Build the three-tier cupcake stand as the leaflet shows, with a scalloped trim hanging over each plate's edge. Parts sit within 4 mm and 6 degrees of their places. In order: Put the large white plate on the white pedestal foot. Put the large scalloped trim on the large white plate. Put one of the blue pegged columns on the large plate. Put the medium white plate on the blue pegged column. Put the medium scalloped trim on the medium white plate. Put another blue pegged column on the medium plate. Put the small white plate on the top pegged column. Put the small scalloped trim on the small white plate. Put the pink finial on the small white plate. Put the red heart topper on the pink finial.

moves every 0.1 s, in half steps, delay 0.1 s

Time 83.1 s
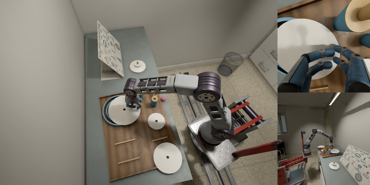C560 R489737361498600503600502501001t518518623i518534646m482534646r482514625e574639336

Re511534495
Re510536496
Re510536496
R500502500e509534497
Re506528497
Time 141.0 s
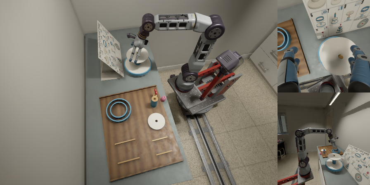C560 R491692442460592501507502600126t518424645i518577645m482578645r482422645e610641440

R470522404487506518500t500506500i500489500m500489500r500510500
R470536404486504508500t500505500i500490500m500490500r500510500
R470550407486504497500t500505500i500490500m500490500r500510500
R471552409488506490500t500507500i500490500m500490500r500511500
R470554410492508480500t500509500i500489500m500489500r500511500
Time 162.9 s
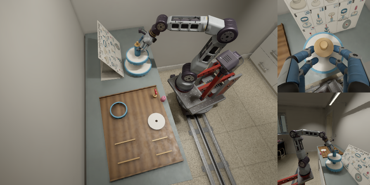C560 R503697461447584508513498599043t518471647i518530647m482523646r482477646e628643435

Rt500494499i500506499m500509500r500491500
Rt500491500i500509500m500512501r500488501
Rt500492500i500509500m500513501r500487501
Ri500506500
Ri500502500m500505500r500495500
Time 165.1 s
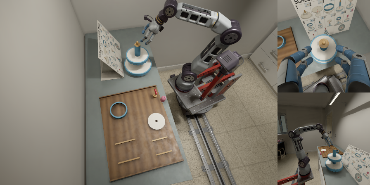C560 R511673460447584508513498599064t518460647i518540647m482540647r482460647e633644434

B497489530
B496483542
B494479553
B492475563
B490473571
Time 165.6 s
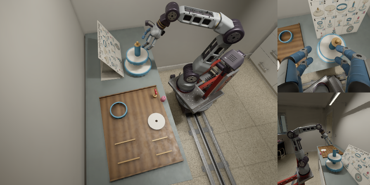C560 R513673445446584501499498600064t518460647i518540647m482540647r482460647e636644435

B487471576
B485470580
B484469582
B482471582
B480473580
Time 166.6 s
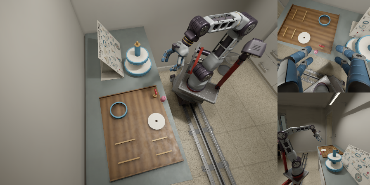C560 R548673398453584474449498586064t518460647i518540647m482540647r482460647e659644452

B491494528
B495497516
hold
hold
hold
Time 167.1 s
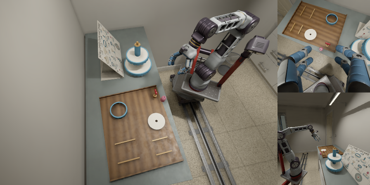C560 R556673393455584471443498582064t518460647i518540647m482540647r482460647e663645456

R493516487500494500500t500497500i500503500m500504500r500497500 B500500501
R487532471499488501500t500493500i500506500m500507500r500493500
R477554453499482501500t500490500i500510500m500510500r500490500
R473564443499482501500t500489500i500511500m500511500r500488500
R469574436497482500500t500489500i500512500m500512500r500488500
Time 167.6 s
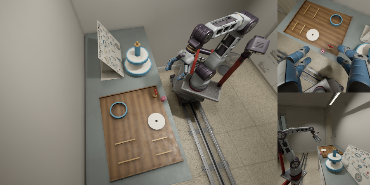C560 R554679388457584467437498578075t518454647i518545647m482545647r482455647e661644455

R471574434496482501500t500489500i500512500m500512500r500488500
R469576433496482501500t500489500i500512500m500512500r500488500
R469574433497480503500t501488499i500512499m500512499r500488499
R468576434497482503500t501489499i500512499m500512499r500488499
R468576434497482500500t500489499i500512499m500512499r500489499
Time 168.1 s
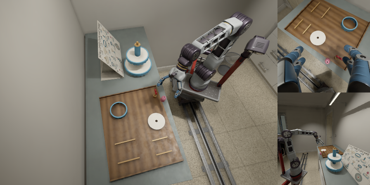C560 R545700369463583458424499565114t518435647i518565647m482565647r482435647e648641448

R469576433497482500500t500490498i500511498m500511498r500489498
R469574433496482501500
R468574434496484501500t500496499r500497499
R469574436497484500500
R473568440499484501500
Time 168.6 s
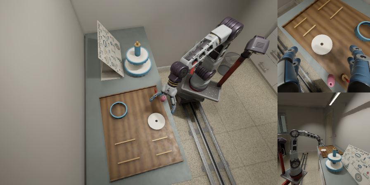C560 R537719351470582451415500553126t518422645i518577645m482577645r482423645e631641436

R476560448497488503500
R481554463499492501500
R487548474
R489542480
R492534483
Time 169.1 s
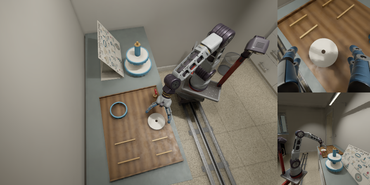C560 R532733340473581448411500546126t518422645i518577645m482577645r482423645e618644426

R496522490
hold
hold
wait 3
R499500501
hold
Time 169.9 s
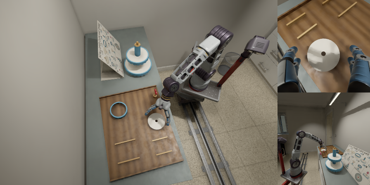C560 R531737339473581448411500546126t518422645i518577645m482577645r482423645e615645423

hold
hold
R495516489
R488530476
R487540471
R489532477
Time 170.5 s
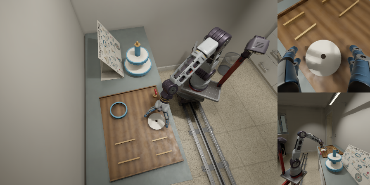C560 R530740337473581448411500546126t518422645i518577645m482577645r482423645e612646421

R493522487
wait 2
R500498500
Rt500506502i500498501m500499501r500502501
Rt500509502i500495502m500495502r500505502
Ri500491502m500492502r500509502
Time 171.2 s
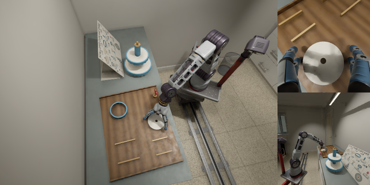C560 R528745333473581448411500546126t518423645i518577645m482577645r482423645e609648418

Rt500507500i500489501m500489501r500511501
Ri500494500m500494500r500505500
Rt500502500i500496500m500495500r500504500
Rt500502500m500501500r500499500
Rm500501500
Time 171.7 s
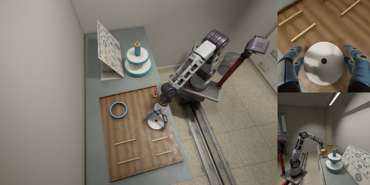C560 R528745333473581448411500546116t518434647i518566647m482567646r482433647e609648418

Rt500501501i500495502m500493502r500506502
Rt500506502i500487502m500484503r500515503
Rt500511502i500480502m500477502r500522502
Ri500482501m500479502r500521502
R500498500t500506501i500490501
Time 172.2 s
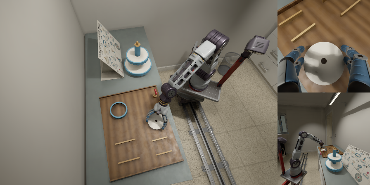C560 R528745333473581448411500546093t518442649i518551649m482564647r482435647e609648418

R500482500t500491498i500516498m500500499r500501500
R500464500m500500499
R500458500i500517497m500499500
R500466500m500498501
R499478499r500503500
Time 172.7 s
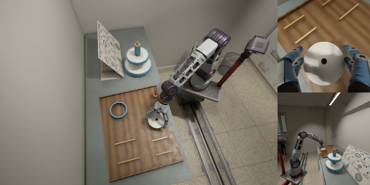C560 R528738333473581448411500546111t518436647i518563647m482567645r482434646e611647419

hold
R500500500m500496502
Rr500503501
R500496503r500504501
R497484517500506500500m500495501
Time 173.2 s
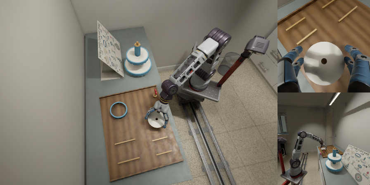C560 R528736333473581448411500546113t518435647i518564647m482567647r482434646e612647420

R491468537500510500500
R486450558499516499500
R480436572499520499500m500495501r500505502
R478428579500522500500
R478426581503522500500r500506502
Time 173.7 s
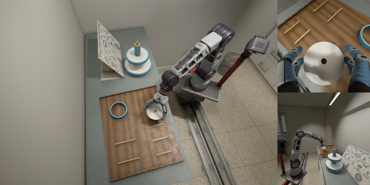C560 R525725346467581451417501556113t518435647i518564647m482566647r482434646e617644427

R480428583503522500500m500494501
R478430584500524500500r500507501
R477432586500524500500
R477436589501522499500
R475442590501522499500
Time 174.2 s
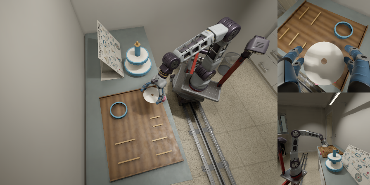C560 R519707368458581459430501572113t518435647i518564647m482566646r482434646e627642436

R475444593501522499500m500493501r500507502
R475448596501524501500
R473452600501524501500
R473458600501524499500m500493501r500508502
R473458600501524499500
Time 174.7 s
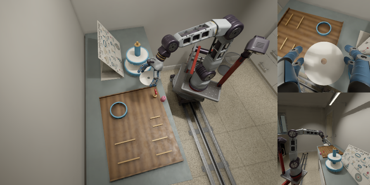C560 R512693393451581468446501584113t518435647i518564646m482566646r482434646e633641440

R473458600501524499500
R473460600500526500500m500492502r500509501
R472460598503528500500
R473458600503532500500
R472460598501534499500m500491502
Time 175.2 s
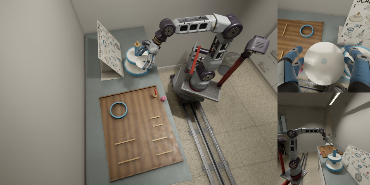C560 R506683419446582480466501594113t518435647i518564646m482566646r482435646e633641441

R473460600500534500500
R472460598500534500500m500490502r500509502
R472460601501534499500m500490503
R472466601501534499500
R472476598501532499500m500490503
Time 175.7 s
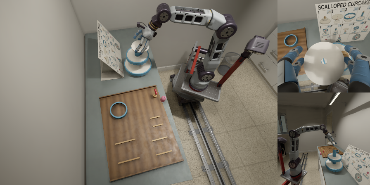C560 R498672445444583496496501600113t518435647i518564646m482566646r482435646e626641443

R477500586501526501500m500489502
R480524569501518501500
R489538541r500510503
R495542515501504499500
R501526501
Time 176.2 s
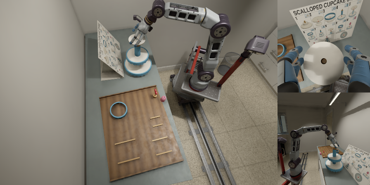C560 R494676462444583506512501599113t518435647i518564646m482565647r482434646e620642445

hold
Rr500511502
Rr500512502
R500502500
R500510500
R501518499503500500500m500489502r500512502
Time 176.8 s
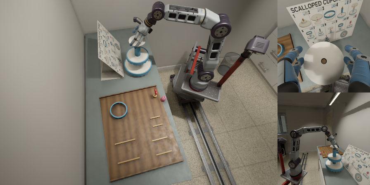C560 R494678462444583507513501599113t518435647i518564646m482565646r482435647e621642445

R501524499
R501528499
R500528500r500512502
R500524500
R500514500
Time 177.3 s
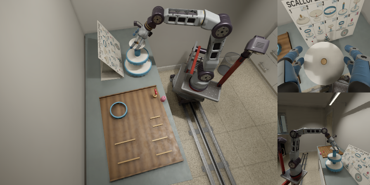C560 R494685462444583508513500599113t518435647i518564646m482565646r482435647e622642445

Rm500488502
Rr500513502
hold
Rt500498500i500502500m500490502r500511502
Rt500495500i500506500m500494503r500506503
Rt500492500i500509500m500499504r500501504
Rt500490498i500510498m500504502r500496502
Rt500491497i500509497m500508499r500492499
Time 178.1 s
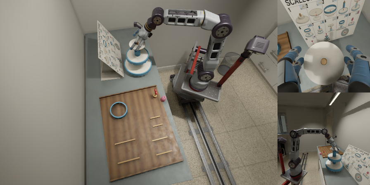C560 R494686462444583508513500599124t518430647i518570646m482566648r482434648e622642445

Rm500509497r500491497
Rm500509496r500491496
hold
Rm500504498r500496498
hold
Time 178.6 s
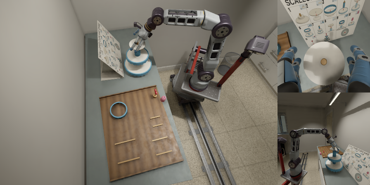C560 R494686462444583508513500599126t518421644i518579644m482577645r482423645e622642445

Rm500501499r500499499
hold
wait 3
R510480499
R520456495
R526432481500496500500
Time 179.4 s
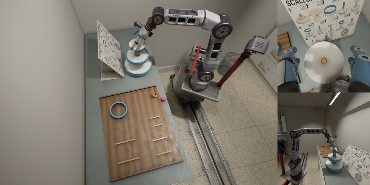C560 R495683462444583508513500599126t518421644i518579644m482579644r482421644e622642445

R521428461500494500500
R503438434501488501500
R482458412500484503500
R469476400500482503500
R467488399500482503500
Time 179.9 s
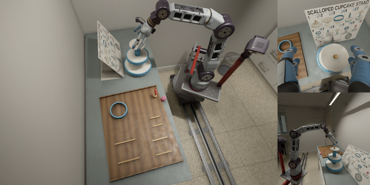C560 R496669447443582503504499600126t518421644i518579644m482579644r482421644e624642443

R469506397500484503500
R470524402497484503500
R473544407497484503500
R474558414499486501500
R475568419500488503500
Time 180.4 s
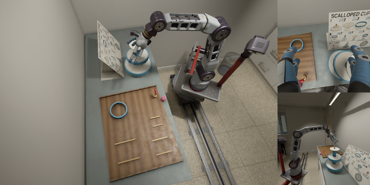C560 R488674422441581494490500599126t518421644i518579644m482579644r482421644e617643439

R478572422500488503500
R479574423499488501500
R476574423499486501500
R476574423497486503500
R476574423497486503500
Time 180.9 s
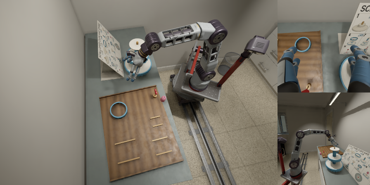C560 R482692401441580488479499598126t518421644i518579644m482579644r482421644e611645435

R478574424498484504500
R478574424500484503500
R476574423499482501500
R475574424497482503500
R476572423498482504500
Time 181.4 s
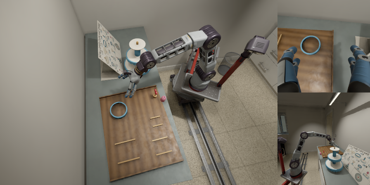C560 R476711381442579479466500594126t518421644i518579644m482579644r482421644e601649428

R478570424498484504500
R476564426497486503500
R476554434499488501500
R477548450499492501500
R478544468
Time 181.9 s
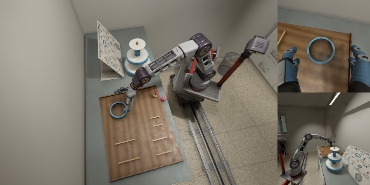C560 R470727363443577471454500589126t518421644i518579644m482579644r482421644e590656420

R478540482
R480534488
R490522496
hold
R500500500
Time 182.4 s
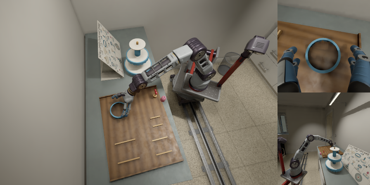C560 R466736359443577470454500589126t518421644i518579644m482579644r482421644e583660416

hold
R499502499
R489514491
R476528484
R471536484
R476530487
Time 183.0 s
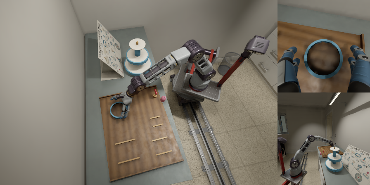C560 R463739357443577470454500589126t518421644i518579644m482579644r482421644e580663415

R485520493
hold
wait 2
Rt500504503i500498502m500497502r500503502
Rt500506503i500495503m500493503r500507503
Ri500491503m500490503r500510503
